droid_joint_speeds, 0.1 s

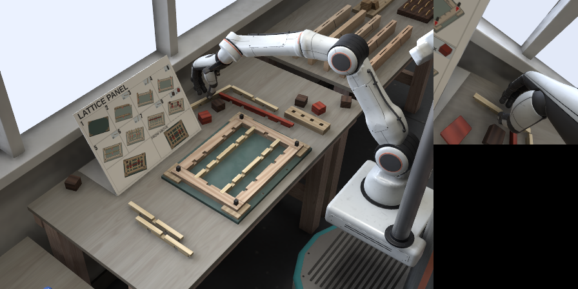R joints -5 30 80 -28 40 17, 805 50 35, 0 -1 -100, 98 -19 0, 21, tips 22 46 176, 34 89 178, 9 89 177, -14 57 93, -30 56 84. Torso joints 324. Base. Camera -312 1368 1318, 47 -58 -67, -78 -63 0

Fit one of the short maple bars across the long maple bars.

[-0.02, 0.06, 0.08, -0.05, -0.14, 0.15, 0.92, -0.003, -0.034, 0.010, 0.004, 0.012, 0.007, 0.000, 0.015, 0.006, 0.000, -0.003, 0.013, -0.002, 0.000, 0.012, 0.000, 0.000, 0.000, 0.00]
